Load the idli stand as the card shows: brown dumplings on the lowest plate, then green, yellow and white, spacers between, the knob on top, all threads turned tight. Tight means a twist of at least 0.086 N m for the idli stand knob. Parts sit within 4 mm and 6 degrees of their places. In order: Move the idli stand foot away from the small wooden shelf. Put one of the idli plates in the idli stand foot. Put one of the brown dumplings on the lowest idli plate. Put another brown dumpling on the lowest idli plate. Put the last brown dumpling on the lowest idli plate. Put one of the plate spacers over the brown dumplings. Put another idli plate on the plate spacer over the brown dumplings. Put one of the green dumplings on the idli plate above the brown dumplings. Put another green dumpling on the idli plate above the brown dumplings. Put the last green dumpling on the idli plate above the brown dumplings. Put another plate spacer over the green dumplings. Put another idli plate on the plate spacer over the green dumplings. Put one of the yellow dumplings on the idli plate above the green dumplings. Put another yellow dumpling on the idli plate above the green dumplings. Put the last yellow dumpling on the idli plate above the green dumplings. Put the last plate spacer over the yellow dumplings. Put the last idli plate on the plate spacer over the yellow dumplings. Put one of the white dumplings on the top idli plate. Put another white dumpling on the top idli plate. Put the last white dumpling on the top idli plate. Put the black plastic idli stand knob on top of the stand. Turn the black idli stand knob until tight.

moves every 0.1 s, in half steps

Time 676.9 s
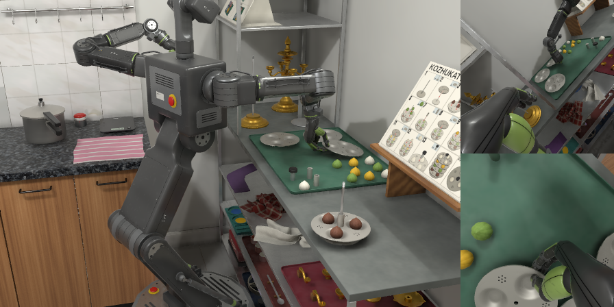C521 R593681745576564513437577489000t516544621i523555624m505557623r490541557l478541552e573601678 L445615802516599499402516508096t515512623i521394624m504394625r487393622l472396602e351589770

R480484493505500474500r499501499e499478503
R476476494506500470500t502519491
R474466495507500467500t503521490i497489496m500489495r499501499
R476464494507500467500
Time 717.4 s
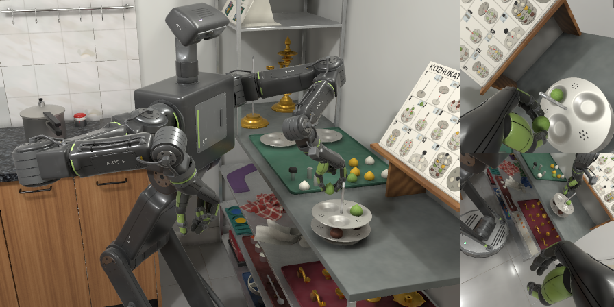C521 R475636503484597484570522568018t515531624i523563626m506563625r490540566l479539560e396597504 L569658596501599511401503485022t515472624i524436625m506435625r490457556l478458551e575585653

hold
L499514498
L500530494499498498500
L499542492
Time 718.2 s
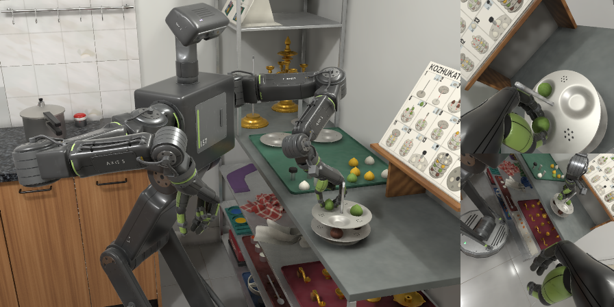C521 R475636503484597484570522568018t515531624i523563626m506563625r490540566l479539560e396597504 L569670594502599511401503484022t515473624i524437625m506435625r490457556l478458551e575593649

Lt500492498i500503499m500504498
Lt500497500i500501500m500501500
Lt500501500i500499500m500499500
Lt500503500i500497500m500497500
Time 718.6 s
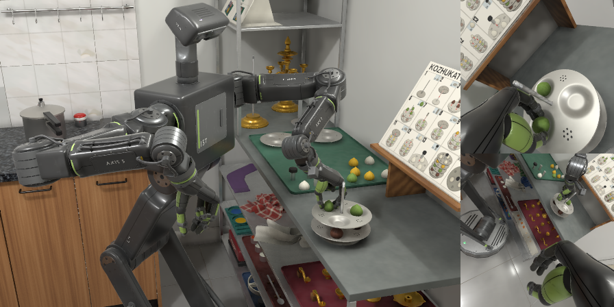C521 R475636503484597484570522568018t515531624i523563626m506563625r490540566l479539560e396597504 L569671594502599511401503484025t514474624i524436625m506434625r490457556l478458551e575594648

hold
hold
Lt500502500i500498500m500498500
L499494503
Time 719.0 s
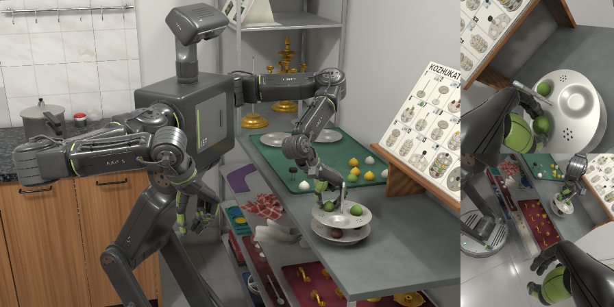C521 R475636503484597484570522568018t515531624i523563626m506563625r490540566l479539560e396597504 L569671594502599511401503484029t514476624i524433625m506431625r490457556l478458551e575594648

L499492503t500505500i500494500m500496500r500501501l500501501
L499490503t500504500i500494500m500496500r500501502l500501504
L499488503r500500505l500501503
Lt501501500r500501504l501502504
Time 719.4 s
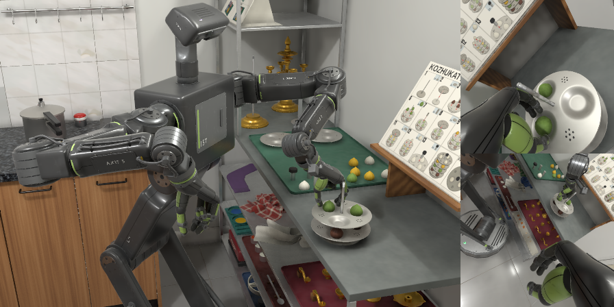C521 R475636503484597484570522568018t515531624i523563626m506563625r490540566l479539560e396597504 L569669594502599511401504484038t514480624i524427625m506427625r490458558l478460554e575593649

Li500499500r500501507l501501504
Ll501501504
Lr500501504
L499494503r500500502l500500502
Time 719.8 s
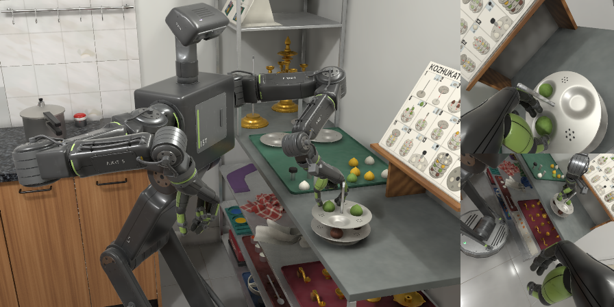C521 R475636503484597484570522568018t515531624i523563626m506563625r490540566l479539560e396597504 L569669594502599511401503484039t515480624i524427625m506427625r490460565l479461559e575593649

L499478503e498482501
L502462506t500504500i500495500m500495500r500500501e497468508
L521448520498502501500e500466539
L539442541498504501500e502466572
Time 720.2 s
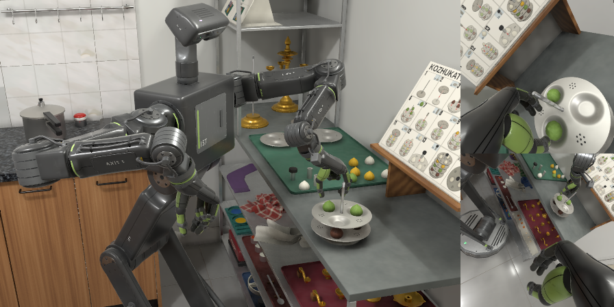C521 R475636503484598484570522568018t515531624i523563626m506563625r490540566l479539560e396597504 L572660597502599510401503485046t515484624i524422625m506423625r490460566l478461560e575588653

L548442563498506501500e499466597
L546448579498506501500e492472612
L534444588498508501500
L523438588498512501500
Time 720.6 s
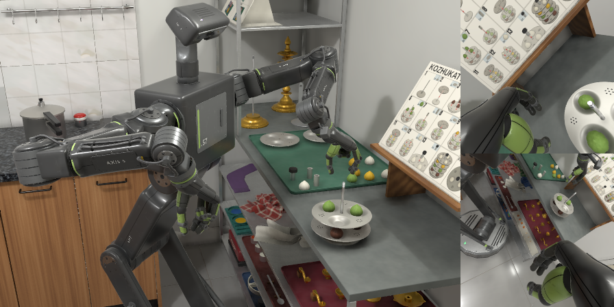C521 R475636503484597484570522568018t515531624i523563626m506563625r490540566l479539560e396597504 L581648613502600508400502491048t515484624i524422625m506422625r490460566l478461560e573582676

L514432587497518499500
L512432587497520499500
L510432586498518501500
L510432586498518501500
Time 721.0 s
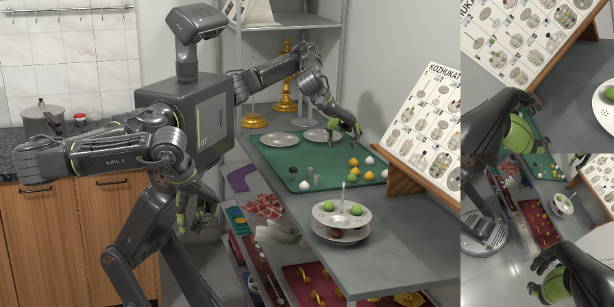C521 R475636503484598484570522568018t515531624i523563626m506563625r490540566l479539560e396597504 L584634631503600506400503504048t515484624i524422625m506422625r490460566l478461560e563583704

L508432587498518501500
L508434587498516501500
L509438589498516501500
L512446592498518501500
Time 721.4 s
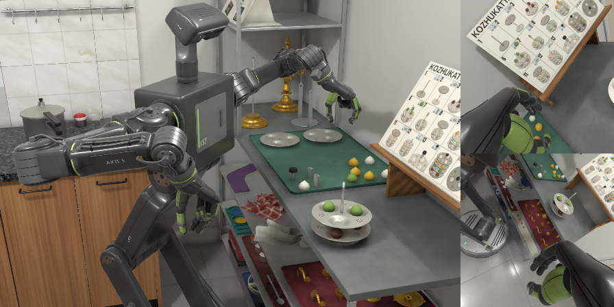C521 R475636504484597484570522568018t515531624i523563626m506563625r490540566l479539560e396597504 L586620650503600504401503517048t515484624i524422625m506422625r490460566l478461560e548593724

L519468598498522501500
L524494600498524501500
L528532590498524501500e431580533
L533562575498520501500e435576525
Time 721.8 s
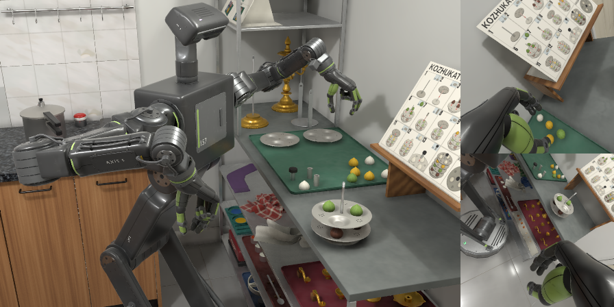C521 R475636504484597484570522568018t515531624i523563626m506563625r490540566l479539560e396597504 L591622670503600501406502533048t515484624i524422625m506422625r490460566l478461560e532609734

L534584553497516499500e442558516
L530596540500512500500e447544514
L529600530500508500500e462534506
L528602521499508498500
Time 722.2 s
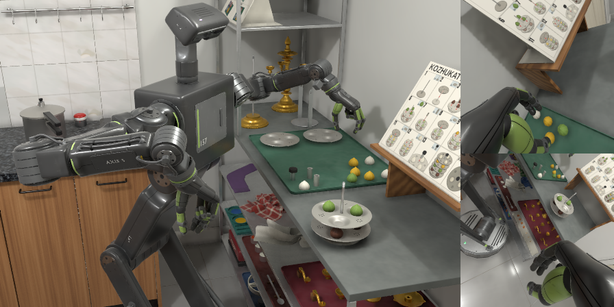C521 R475636504484597484570522568018t515531624i523563626m506563625r490540566l479539560e396597504 L597640678503600500408502540048t515484624i524422625m506422625r490460566l478461560e522619736

L525602514497508499500
L523604510497506499500e484504504
L524602508499504498500e499492503
L522594507499504498500e510474503
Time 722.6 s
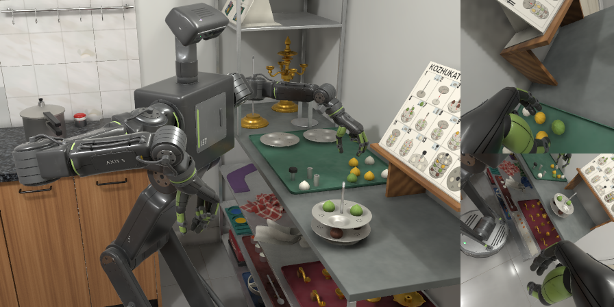C521 R475636504484597484570522568018t515531624i523563626m506563625r490540566l479539560e396597504 L603665681503600499411503545048t515484624i524422625m506422625r490460566l478461560e519620737

L516570502500504500500e518464502
L511546500e519470499
L506522498e511482500
Le503492501
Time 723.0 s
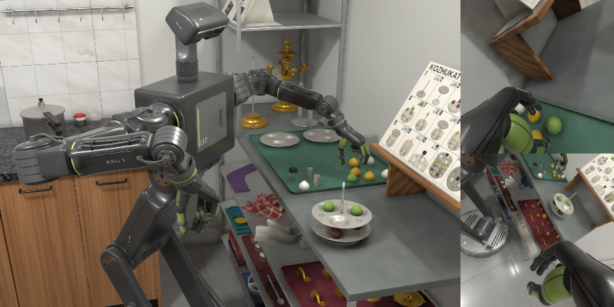C521 R475636504484597484570522568018t515531624i523563626m506563625r490540566l479539560e396597504 L605674681503600499411503546048t515484624i524422625m506422625r490460566l478461560e522614737

hold
hold
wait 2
L499498498
L500498496
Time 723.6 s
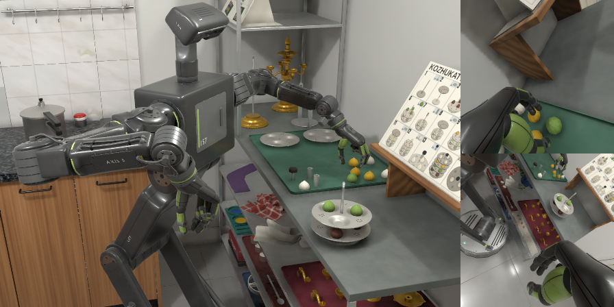C521 R475636504484597484570522568018t515531624i523563626m506563625r490540566l479539560e396597504 L605674681503600499411503546048t515484624i524422625m506422625r490460566l478461560e522613737

hold
hold
hold
L501510497e506490500
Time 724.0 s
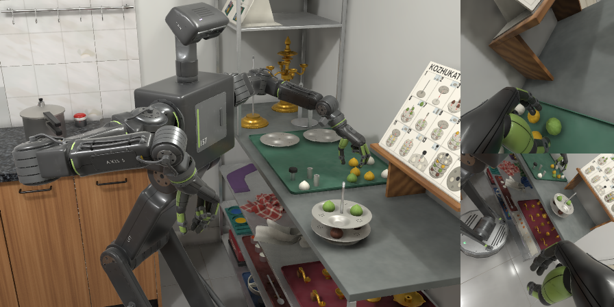C521 R475636504484597484570522568018t515531624i523563626m506563625r490540566l479539560e396597504 L605674680503600499411503546048t515484624i524422625m506422625r490460566l478461560e522613737

L502524495e515478499
L502540493500502500500e524474495
L502546493e527480492
L500540496e521484494
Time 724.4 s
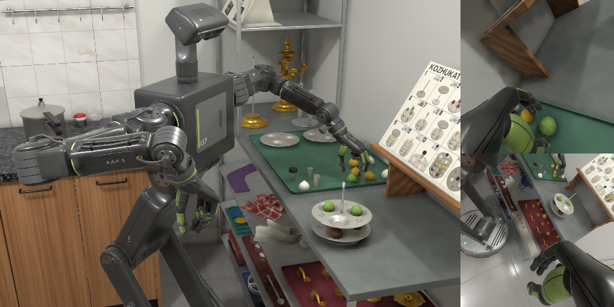C521 R475636504484597484570522568018t515531624i523563626m506563625r490540566l479539560e396597504 L606681679502600499412503547048t515484624i524422625m506422625r490460566l478461560e527609736

L502528499t500494500i500505500m500504500e517490494
L500516500e511494496
L500506500i500505500m500504500e506494498
L498504501t500496500i500505500m500504500e506496498
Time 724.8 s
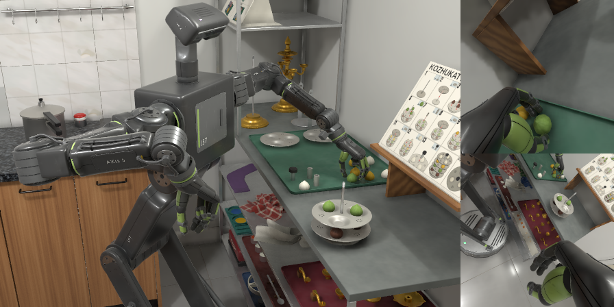C521 R475636504484597484570522568018t515531624i523563626m506563625r490540566l479539560e396597504 L606686679503600499412503547038t515479624i524426625m506426625r490460566l478461560e530607735

L498502501t500497500i500504500m500504500e504496499
L500502500t500497500i500505500m500504500e506496498
L500502500t500497500i500505500m500504500e506496498
Lt500497500m500504500e502498499
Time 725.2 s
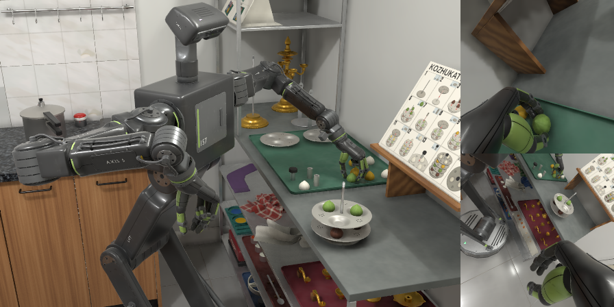C521 R475636504484597484570522568018t515531624i523563626m506563625r490540566l479539560e396597504 L606687679503600499412503547031t515476624i524431625m506430625r490460566l478461560e531606735

Lt500501500i500499500m500504500
Lt500498500i499501500m500499500
Lt500493498i499504499m500501499r500500498l501500499
Lt501491498i499505499m500502499r500500497l501500497
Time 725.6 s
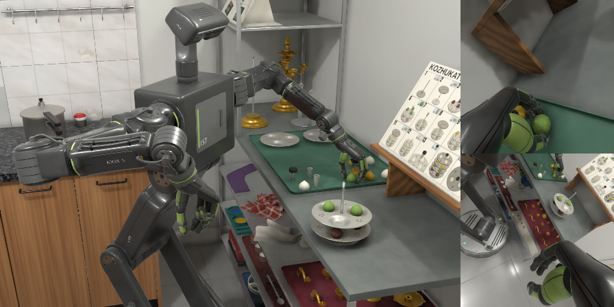C521 R475636504484597484570522568018t515531624i523563626m506563625r490540566l479539560e396597504 L606687679503600499412503547030t515476624i524432625m506431625r490460566l479461560e530606735

hold
L500488500m500503499r500500497l501500497
L500470500i500505499r500500497l501500497
L501452504500502500500t500493499m500503499
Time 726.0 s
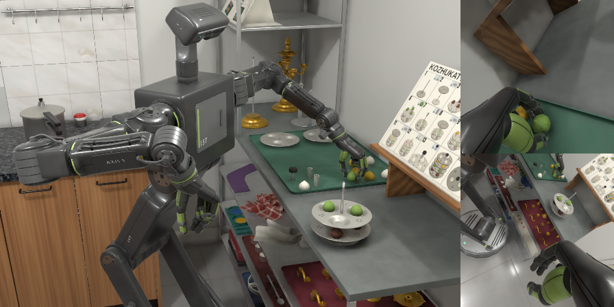C521 R475636504484597484570522568018t515531624i523563626m506563625r490540566l479539560e396597504 L606684679503600499412503547027t515474624i524432625m506432624r490460562l479461556e529606735

L505440513500506500500r500500497l500500498
L509444522500514500500l500500498
L514458531500526500500t500493499i499505499m500503500r500499497l500500498
L516472535498534501500
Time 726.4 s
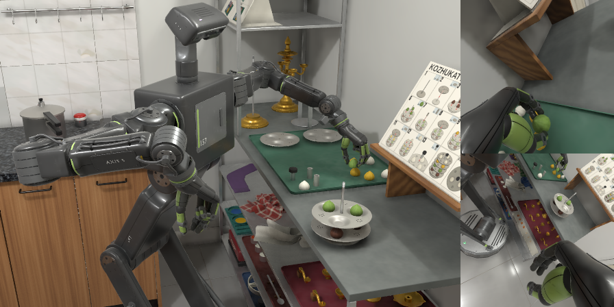C521 R475636504484597484570522568018t515531624i523563626m506563625r490540566l479539560e396597504 L607674683503600499416503553026t515474624i524433625m506432624r490460559l479461553e525606737

L511480534498538501500t501492498m500504499r500499498l500499499
L492484514499538498500t501491498i499505499l500499499
L463486482499536498500t501490498i499506499m499504499r499499499
L446488465500534500500t501490498m499505499r499499499l500499499
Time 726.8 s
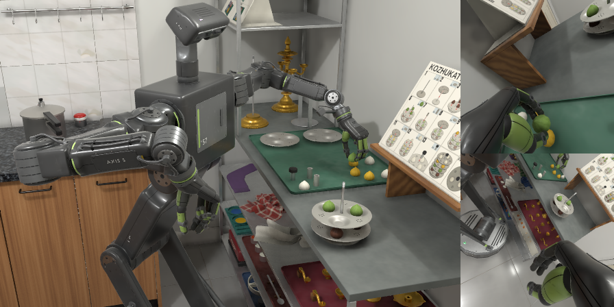C521 R475636504484597484570522568018t515531624i523563626m506563625r490540566l479539560e396597504 L607670687502600497433504574025t515473624i524434625m507433625r490459557l479460552e524607738

L447490463500532500500
L457494465500532500500t501489497i499507498r500499499l500499499e494512500
L462496468500536500500e498508501
L464496467500538500500e507504497
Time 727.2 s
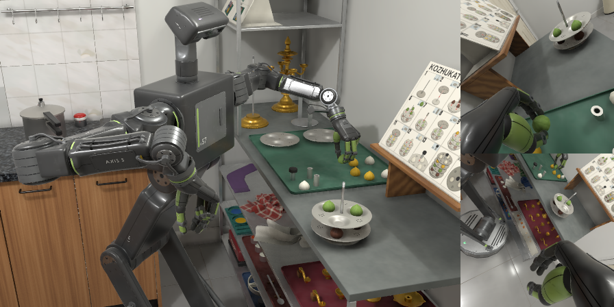C521 R475636504484597484570522568018t515531624i523563626m506563625r490540566l479539560e396597504 L596669679502600497456504590023t515473624i523435625m506434625r490458556l478459551e522608738

L458498465501538502500
L457494461498536501500
L454496460498536501500
L451496457500538500500
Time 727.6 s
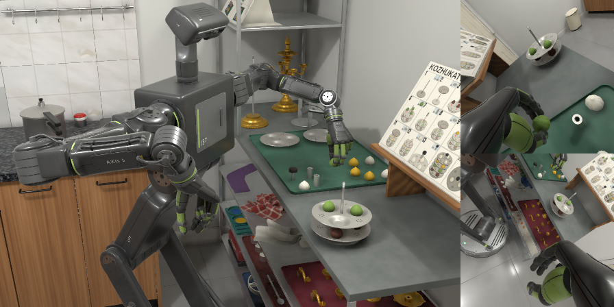C521 R475636504484597484570522568018t515531624i523563626m506563625r490540566l479539560e396597504 L587668671501600496482504598023t515472624i523435625m506434625r490458556l478459551e524608737

L448496454500538500500
L447496452500536500500t500491498m500505498r500499500
L444496451500536500500
L441496448500538500500
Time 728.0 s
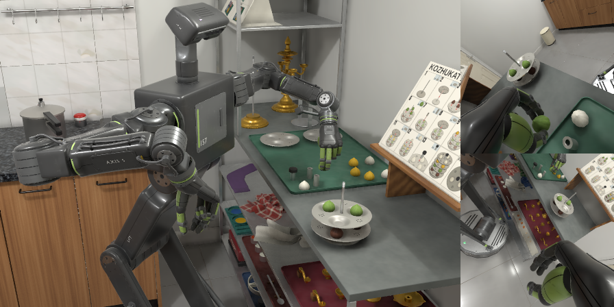C521 R475636504484597484570522568018t515531624i523563626m506563625r490540566l479539560e396597504 L577668662500600497507503600023t515472624i523435625m506434625r490457556l478459551e527607736

L438496445498538501500
L437496443499536503500
L438496440501536502500
L442496439500536500500
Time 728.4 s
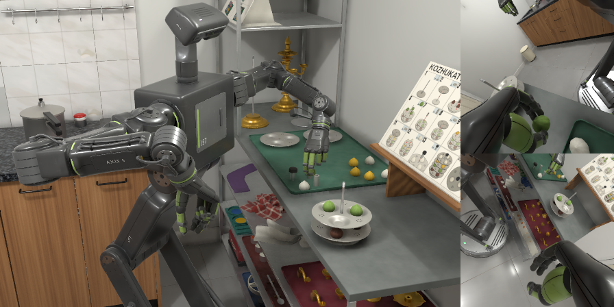C521 R475636504484597484570522568018t515531624i523563626m506563625r490540566l479539560e396597504 L562667648499600497537503593023t515473624i523435625m506435625r490457556l478459551e535604733

L445496442500536500500
L450494442500538500500
L457494444498538501500
Re501500502 L461494444498536501500e569478441
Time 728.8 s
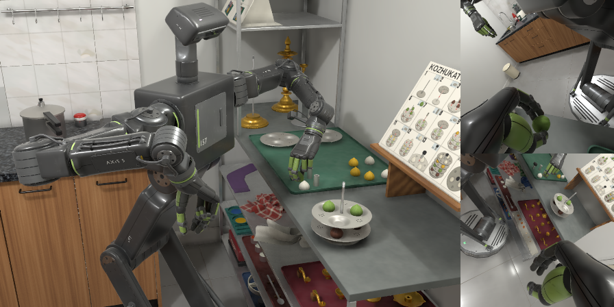C521 R475636504484597484570522568018t515531624i523563626m506563625r490540566l479539560e396597504 L552667637499600498559503581023t515473624i523435625m506435625r490457556l478459551e549602724

L467494442500536500500
L474494444500536500500
L476494445498538501500
L482492447498538501500
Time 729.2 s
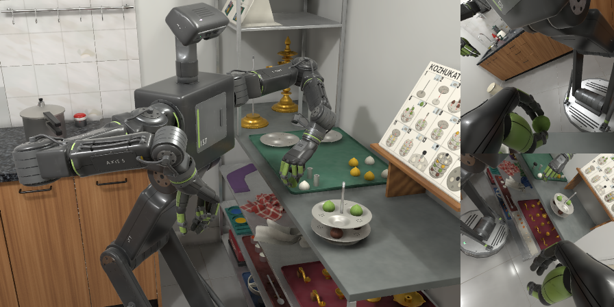C521 R475636503484597484570522568018t515531624i523563626m506563625r490540566l479539560e396597504 L544666623498600498581503559023t515473624i523435625m506435625r490457556l478459551e563597708

L486492447500538500500t499490498i500505499m500504499
L492492447500536500500e543488411
L498492445498536501500e536488411
L508490439497536499500
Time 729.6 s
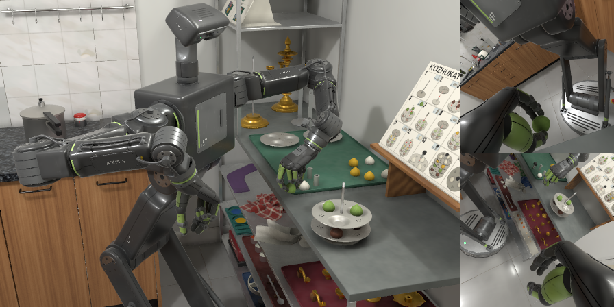C521 R475636503484597484570522568018t515531624i523563626m506563625r490540566l479539560e396597504 L543664612497600499594503535023t514472624i524435625m506434625r490457556l478459551e572595688

L518488429497536499500t500492498i499504499
L531486424500536500500t501493498i499503499m500503498
L543484423500536500500e511502391
L557482424499536498500t501492498i500504499m500504499e503500385
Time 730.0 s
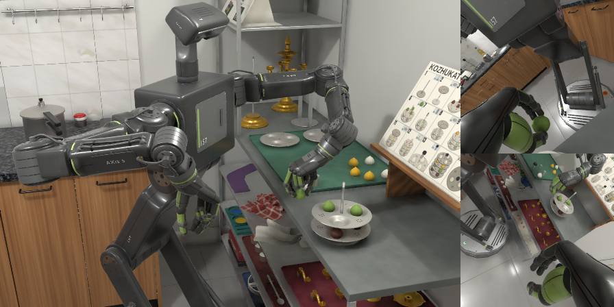C521 R475637503484597484570522568018t515531624i523563626m506563625r490540566l479539560e396597504 L549662595497600500600503508023t514473624i523435625m506434624r490457556l478459551e577595666

L569482428499536498500t501491498i500505499e494500391
L575482434499534498500t501490498m500505499e487508395
L578484442499532498500t501489498i499506499e480508394
L571488455499526498500m500506498e477508408
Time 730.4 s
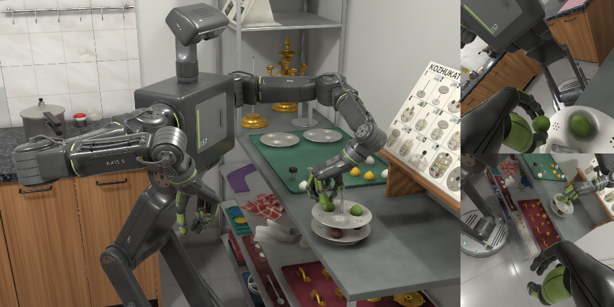C521 R475636503484597484570522568018t515531624i523563626m506563625r490540566l479539560e396597504 L564658580497600500598503482023t515472624i524435625m506434625r490457556l478459551e574597643

L553490471499516498500e480506431
L531494486499508498500
hold
Lt501493498i500504499m500503499
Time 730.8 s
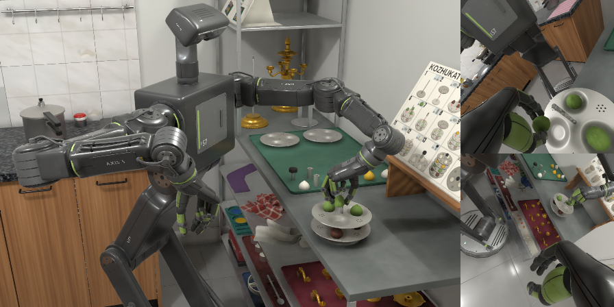C521 R475637503484597484570522568018t515531624i523563626m506563625r490540566l479539560e396597504 L572657575496600500597503474022t515472624i524436626m506435625r490457556l478459551e571598633

hold
hold
L501498502
L501500502
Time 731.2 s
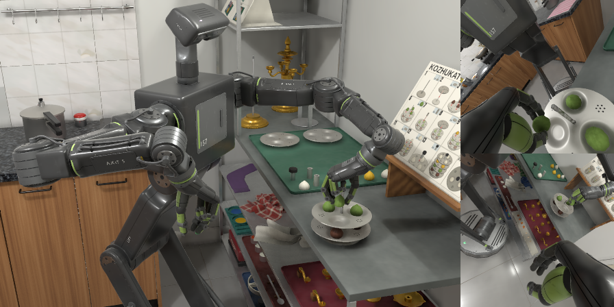C521 R475636503484597484570522568018t515531624i523563626m506563625r490540566l479539560e396597504 L572657575497600500597503474023t515473624i524436626m506435625r490457556l478459551e571598633

L503514503
L507530506
L507544506502502499500
L506548504
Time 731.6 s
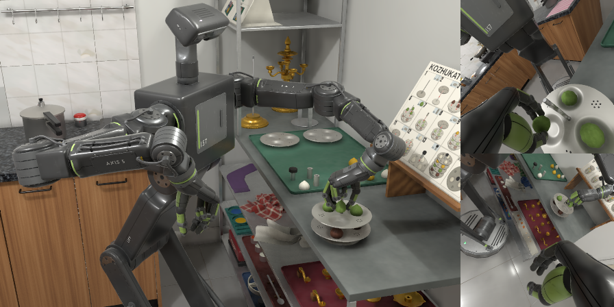C521 R475636503484597484570522568018t515531624i523563626m506563625r490540566l479539560e396597504 L573663576497600501596503474023t515473624i524436626m506434625r490457556l478459551e571601632

L503544503
L501534502
L499518503
Lt501494499i499503499
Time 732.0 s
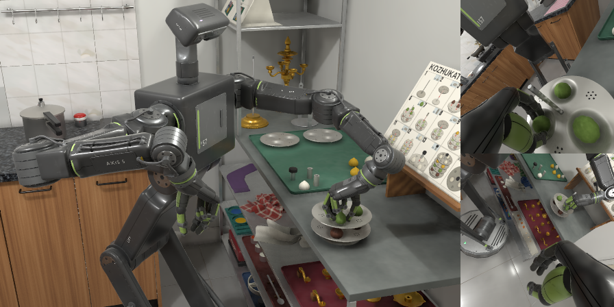C521 R475636503484597484570522568018t515531624i523563626m506563625r490540566l479539560e396597504 L574671575497600501596503473023t515473624i524436626m506434625r490457556l478459551e570606631

L500498504t500498500i500501500m500501500
Lt500501500i500499500m500499500
Lt500502500i500497500m500497500
Li500498500
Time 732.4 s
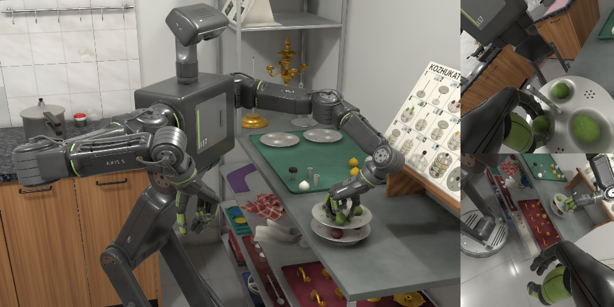C521 R475636503484597484570522568018t515531624i523563626m506563625r490540566l479539560e396597504 L574671576497600501596503473026t515474624i525435626m506433625r490457556l478459551e570606631

hold
Lt500503500i500498500m500498500
L499494503
L499492503t500507500i500493500m500496500r500500501l500500501
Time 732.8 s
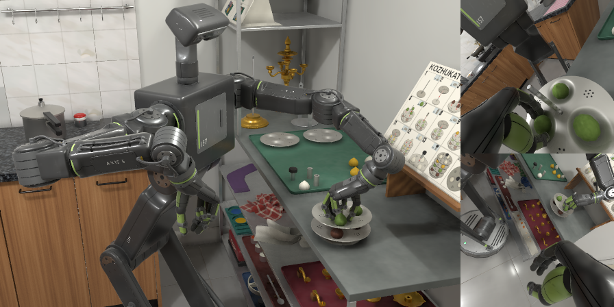C521 R475636503484597484570522568018t515531624i523563626m506563625r490540566l479539560e396597504 L574671576497600501596503473031t515477624i524432626m506430625r490457556l478459551e570606631

L499490503t500505500m500496500r500502503l500501503e497486499
L499488503t500502500r500501503l501503504e497486499
Li499499500r500502506l501502505
Ll500501503
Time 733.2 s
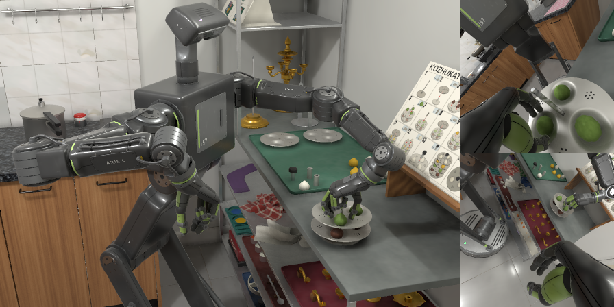C521 R475636503484597484570522568018t515531624i523563626m506563625r490540566l479539560e396597504 L574669575497600501596503473040t515481624i524426626m506427625r490459560l479461555e570604631

Lr500500502l500500502
Lr500500502l500500502
Lr500500502
Lr500501503l501500502
L498496505r500500502l501500502
